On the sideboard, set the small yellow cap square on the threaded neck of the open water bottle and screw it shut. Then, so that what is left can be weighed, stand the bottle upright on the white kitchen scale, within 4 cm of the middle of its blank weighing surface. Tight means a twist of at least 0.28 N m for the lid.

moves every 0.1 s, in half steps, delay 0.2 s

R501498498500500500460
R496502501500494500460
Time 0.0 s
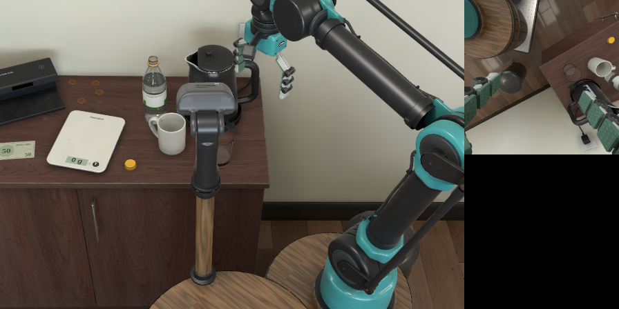C547 R528772558500600500424500566116

R489508502500484500460
R474518508500474500500
R462530512500466500460
R447542517500462500460
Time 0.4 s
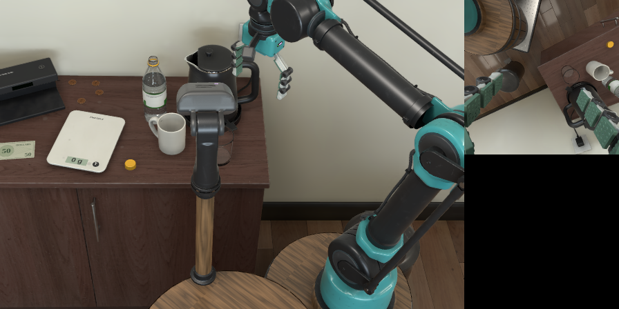C547 R525775559500600500417500556101

R435552522500460500465
R427558525500460500500
R427560527499460502500
R425560526499460502500
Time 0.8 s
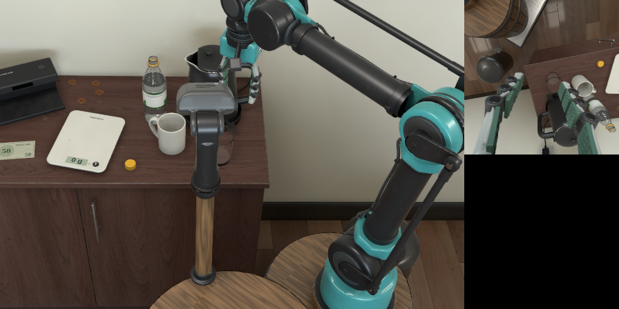C547 R511786564501600500404501529052

R426560525501462503500
R426560525502462501500
R426560525500460500500
R425560526499460502500
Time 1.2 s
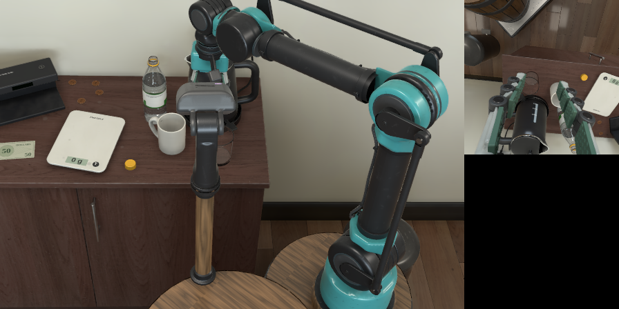C547 R494801570500600500400500499052

R427560527499460502500
R426560525501460503500
R426560525502460501500
R427560525500460500500
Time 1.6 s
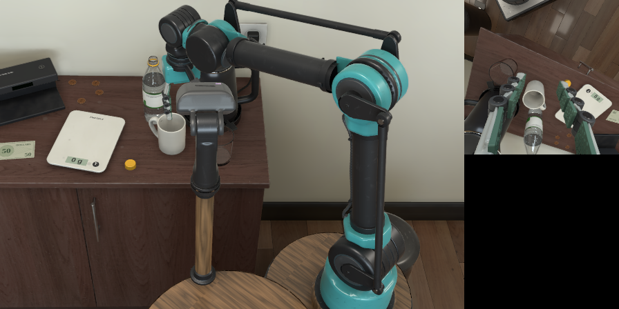C547 R477815577500600500405500468052

R428562523499462502500
R431564522501462503500
R433568523502460501500
R438572520500460500500
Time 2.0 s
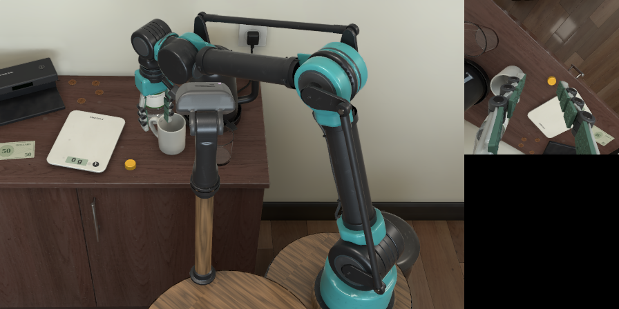C547 R461830583500600500419500441052

R445578519499460502500
R454580516499460502500
R462580512500460500500
R473570510502462501500
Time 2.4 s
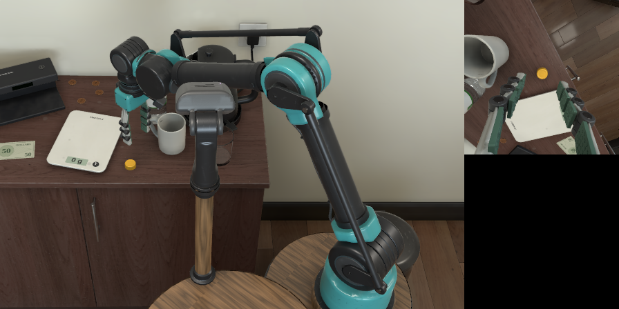C547 R448848587500600500442500419052

R483556505502462501500
R491538501500466500500
R496524499500472500500
R500510500499482502500
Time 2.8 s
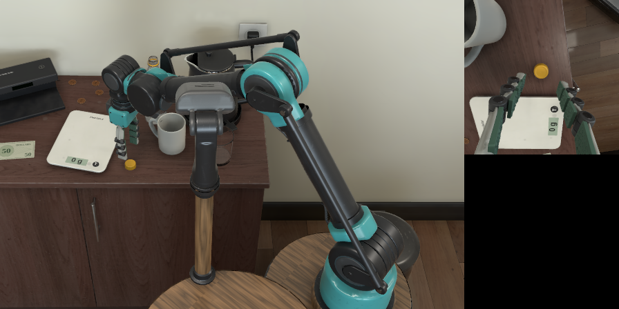C547 R444861589500600500467500405052

hold
R501498498
hold
hold
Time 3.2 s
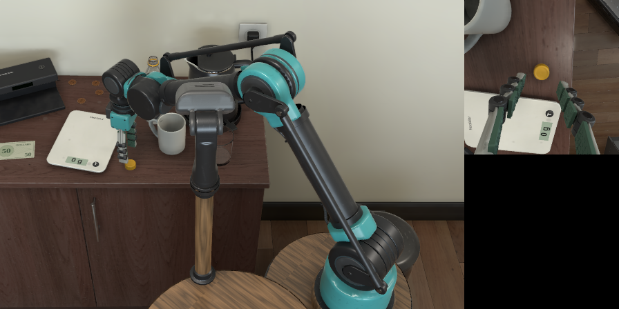C547 R443863589499600500475499403052

hold
R501496498
R501494498
hold
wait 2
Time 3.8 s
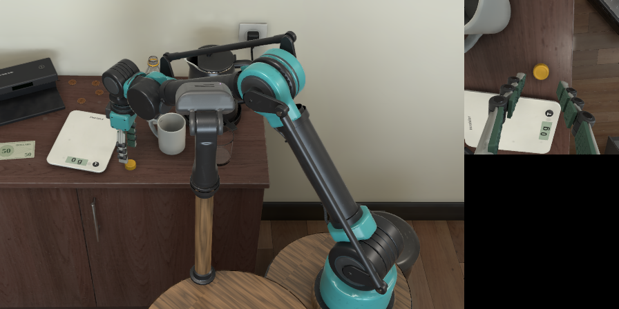C547 R443863589499600500475500403052

R503504497
R505514498
R504526499
R504536499
R503536499
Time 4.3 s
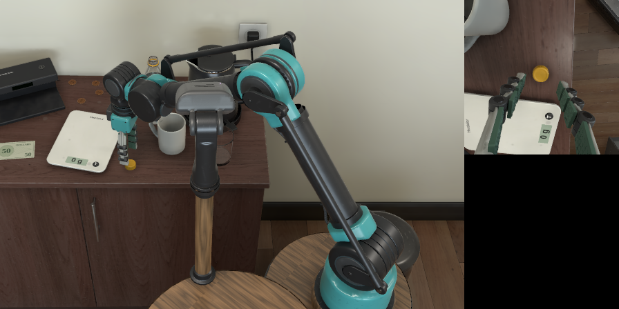C547 R444866589499600500475500403052

R503530499
R503522499
R501514498
R501506498
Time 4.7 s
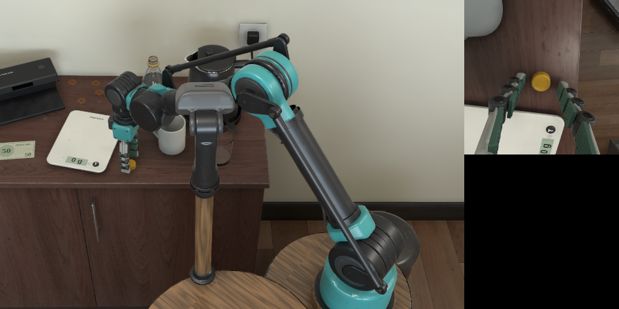C547 R445874589499600500475500403052

hold
hold
R500496500500500500460
R500498500500500500460
R501498498500500500460
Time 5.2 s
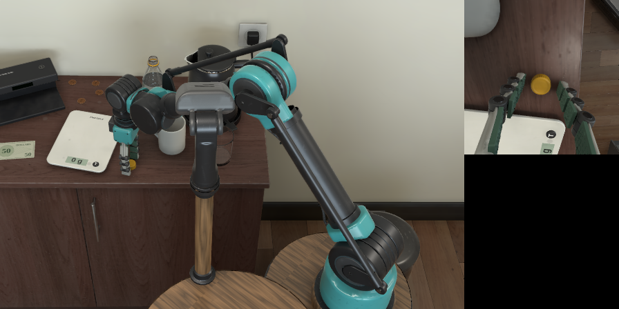C547 R445875589499600500475500403052

hold
hold
R501496498502500501460
R501498498502500501462
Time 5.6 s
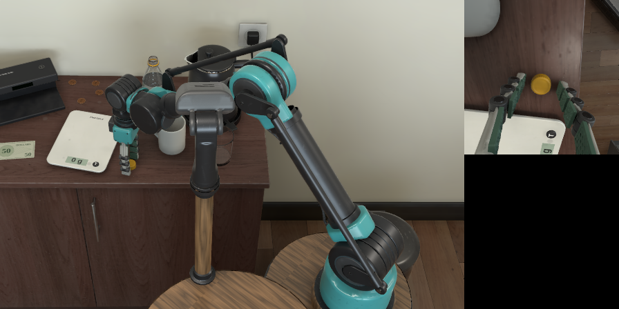C547 R444875589499600500475499403044

R501498498
hold
hold
hold
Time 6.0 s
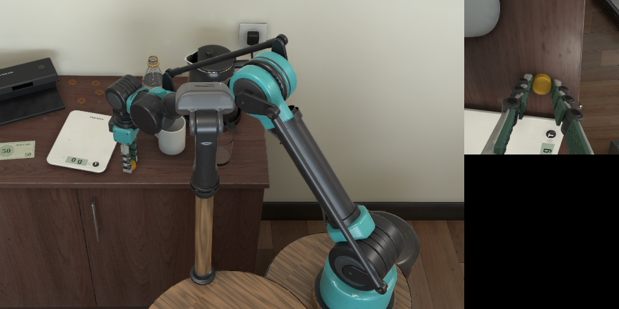C547 R444875589499600500475500403030

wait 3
R501488498500488500500
R500476500501474498500
R502458501501462498500
R503442499499452497500
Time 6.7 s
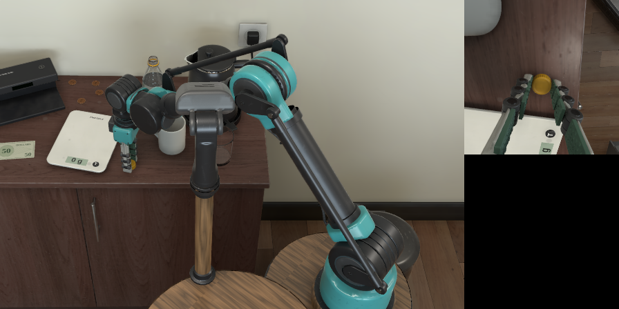C547 R444874589499600500481500402030

R504424501499448496500
R504410508501448496500
R505404515501448496500
R510402520504448495500
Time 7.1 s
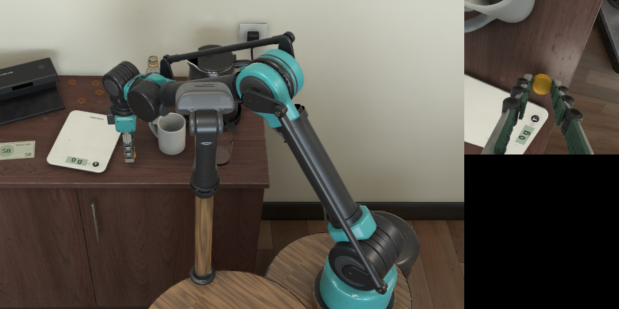C547 R445860589502600500518500402030

R512402527504448495500
R512404532504448495500
R515406537504450495500
R517410542505450498500
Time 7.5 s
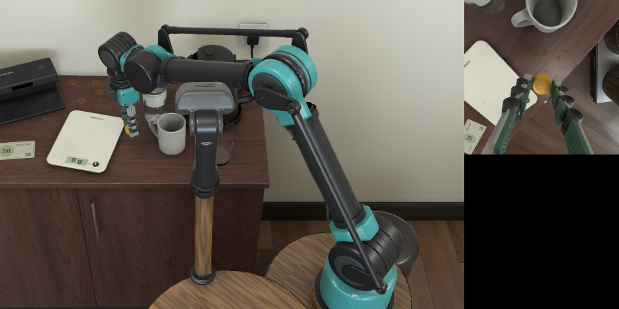C547 R447838595505600503555500417030

R520416552505448498500
R521422560505448498500
R525438573507448498500
R529456580507448498500
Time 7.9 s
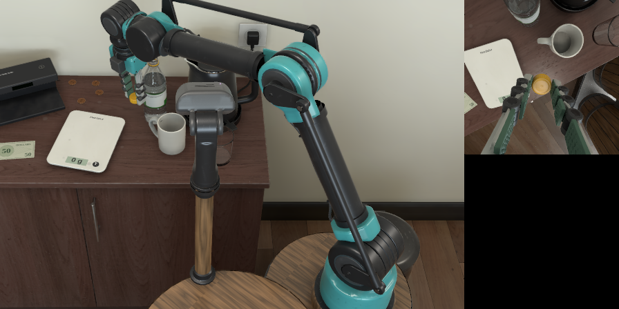C547 R450819605506599508583500445030

R530474583507448498500
R528488576507448498500
R522496559506448500500
R514500543508450501500
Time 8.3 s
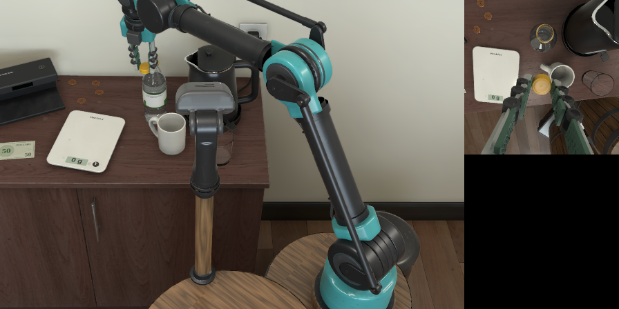C547 R456811623503599514598500482030

R510500527506458500500
R506498513504470501500
R502498505502484501500
hold
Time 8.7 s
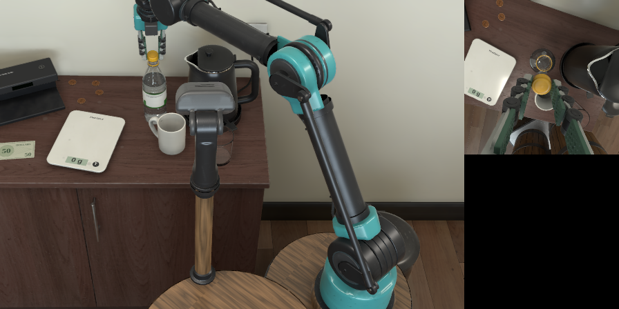C547 R459812632497598518599500517030

hold
hold
R501502503
R499508508
R498514516
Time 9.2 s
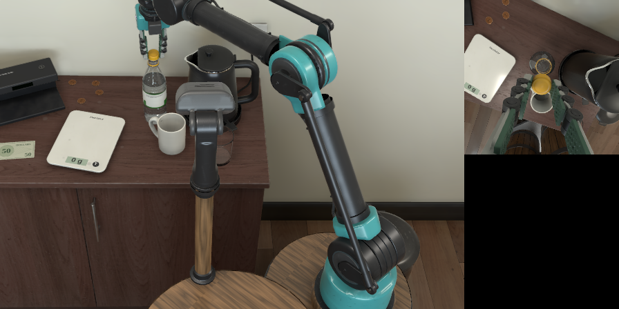C547 R460812632496598518598500521030

R498518518
R498518516
R499516510
R497512508
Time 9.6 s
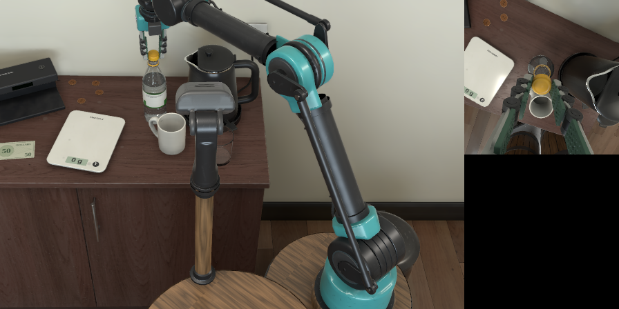C547 R459816636496598518598500521030

R498510506
R501506504490500499500
R501502503480500497500
R499500502476500496500
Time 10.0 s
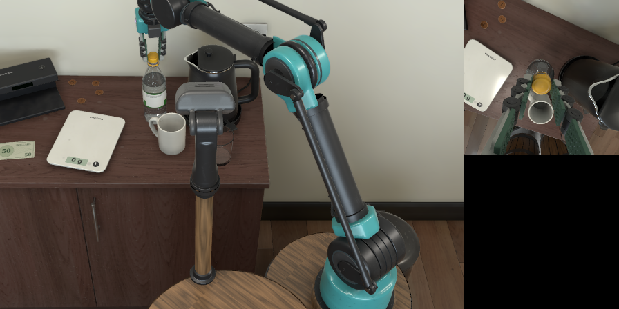C547 R459819638496598517598500521030

R500500500479500495500
R500498500486500497500
hold
hold
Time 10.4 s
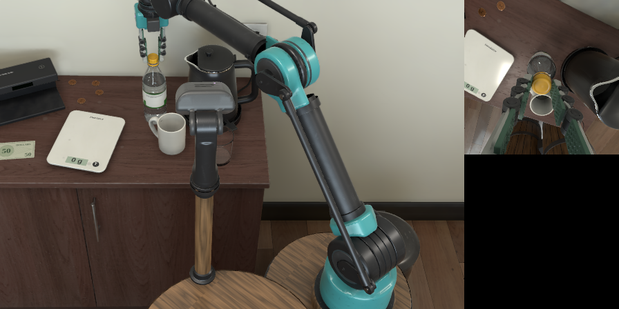C547 R458820639499600501598500521030

hold
R501498496498514499500
R501502498498536499500
R501504498500566500500
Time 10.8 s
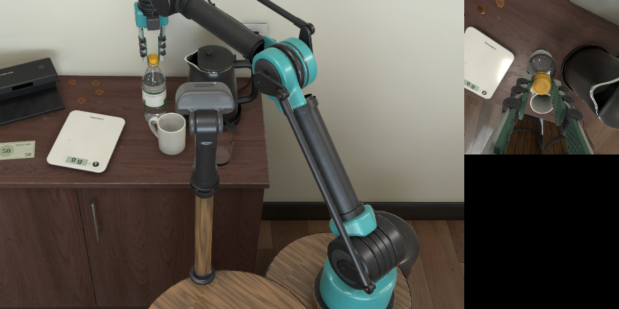C547 R458820639499600500598501519030

R501506498500594500500
R503508499498606499500
R503508499498608499500
R501508496500608500500
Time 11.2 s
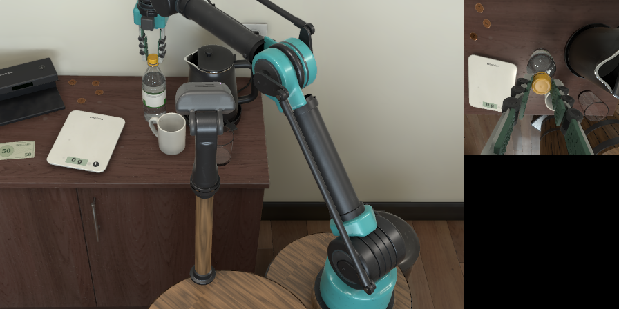C547 R458820639499600500593501464030

R501508496500608500500
R501508498500608500500
R501508498498608499500
R501508498498608499500
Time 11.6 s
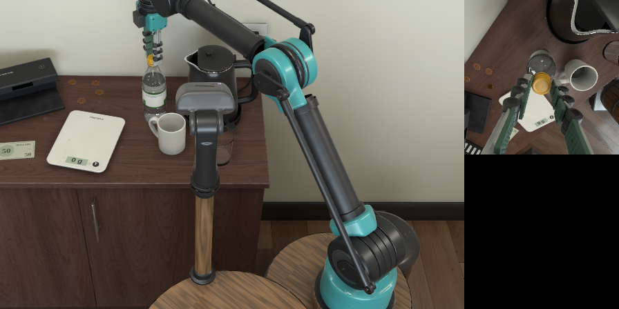C547 R458820639499600500537501407030

R503508497501610498500
R503510497501610498500
R501512498498608499500
R501512498498608499500
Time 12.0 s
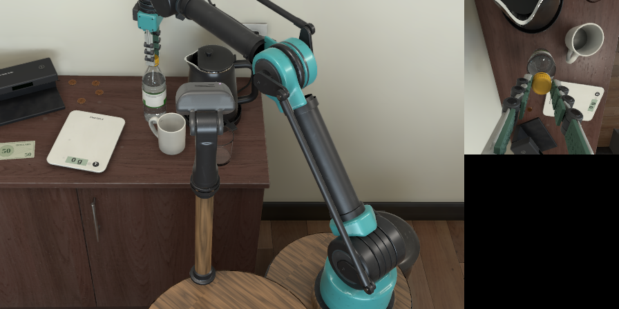C547 R458820639499600501456500410030

R501514498499608497500
R501516498499608497500
R501518498498608499500
R501518498498608499500
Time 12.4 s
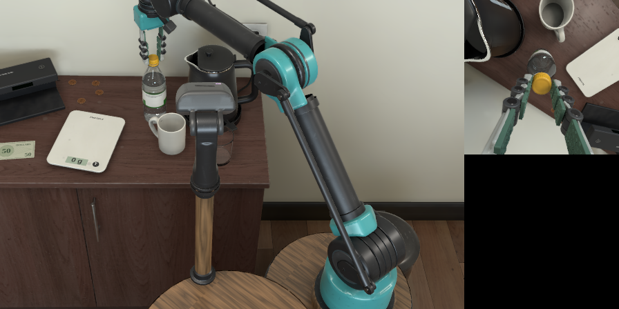C547 R458821639499600501404499471030

R501520498498608499500
R501522498496608499500
R501524498496610499500
R501524498498610499500
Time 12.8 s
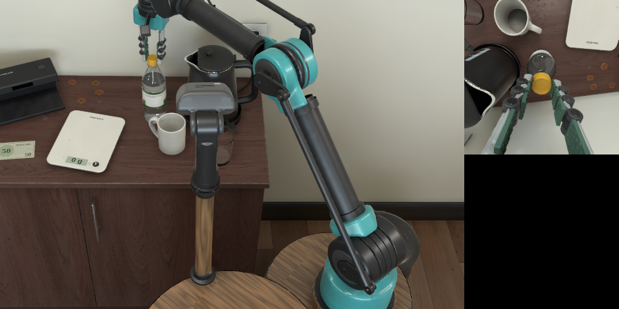C547 R458821639499600501413498550030

R501526498498606499500
R501528498496598499500
R499530497498586499500
R496532499499574502500
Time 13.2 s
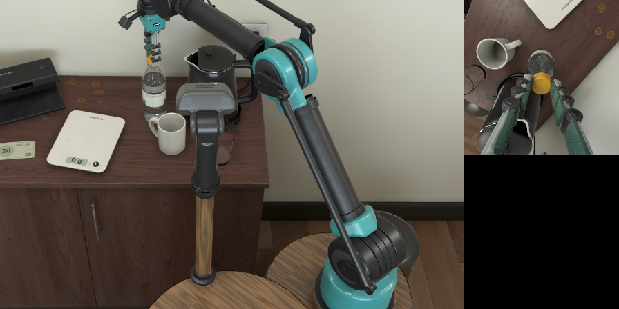C547 R459821639500600501477499597030

R497532503499564502500
R499532504500550500500
R499532504500538500500
R499532502500522500500
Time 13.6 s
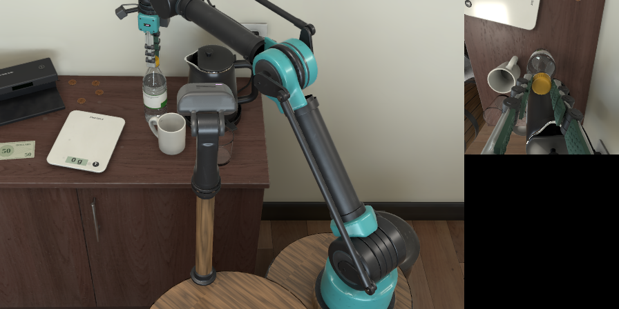C547 R458821638500600500528500596030

R499532502500510500500
hold
hold
R499536502500516500500
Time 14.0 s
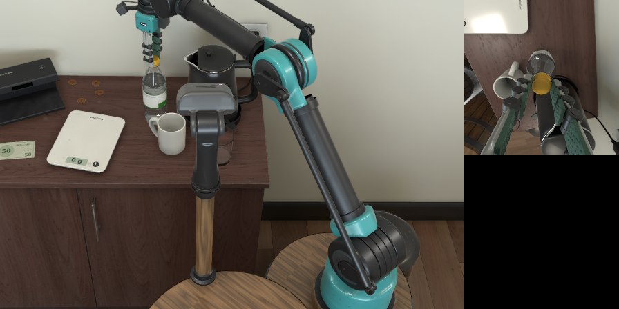C547 R459821638500600501540500592030

R499538502498530499500
R497540501497538501500
R497540503499540502500
R497540503500528500500
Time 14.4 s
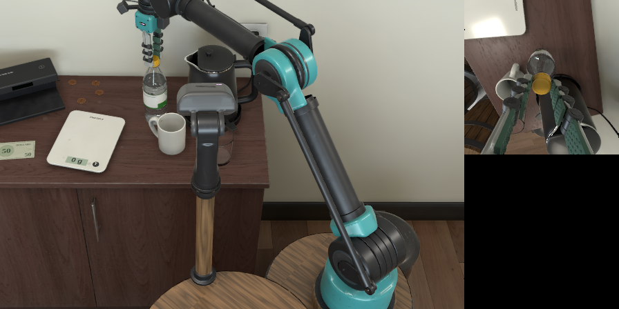C547 R459821638500600500551500586030

hold
hold
R497528503
R497516503
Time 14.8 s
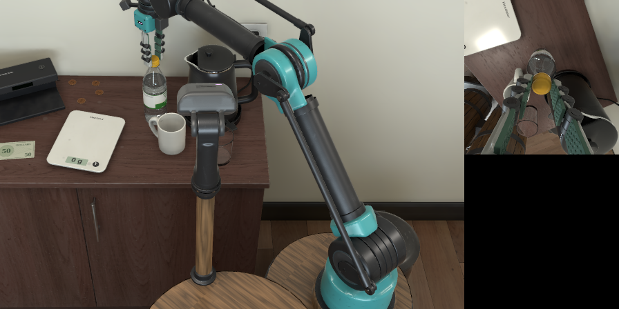C547 R459821638500600500563500577030

R497490503
R494460500
R478434484502498501500
R456430468502496501500
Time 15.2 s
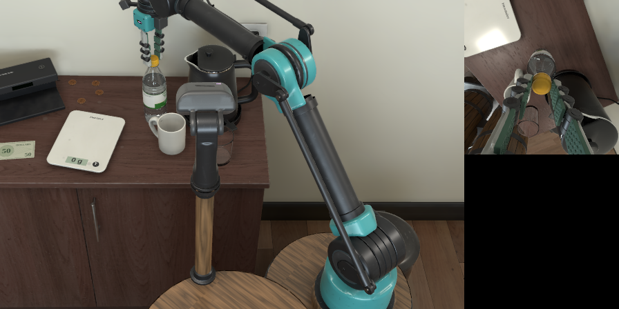C547 R458820639500600500564500577030

R434452458500492500500
R419478452500488500500
R414494448499486502500
R414498448499486502500
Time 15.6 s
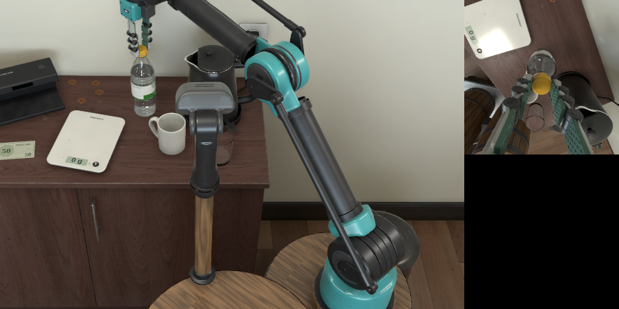C547 R446809632500600500561500580030

R414496448499486502500
R414498448500486500500
R421502453500486500500
R432510459499486502500
